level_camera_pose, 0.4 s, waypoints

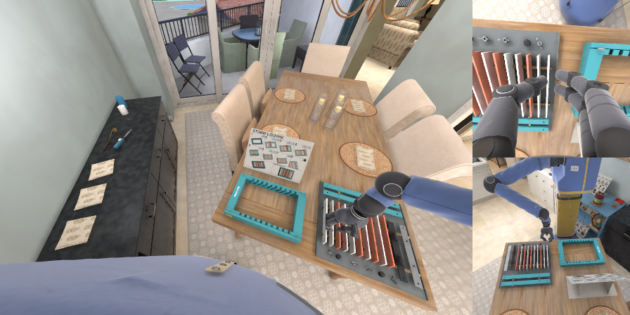R 469 797 245, -1 100 0, -93 -1 37, 13, tips 0 -19 177, 15 17 178, -15 17 178. Base. Camera 976, 0 76 65, 100 1 0
R617699311499600500407499537013t500500500i500500500m500500500 B500500500

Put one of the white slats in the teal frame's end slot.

R622721320495600503407495537013
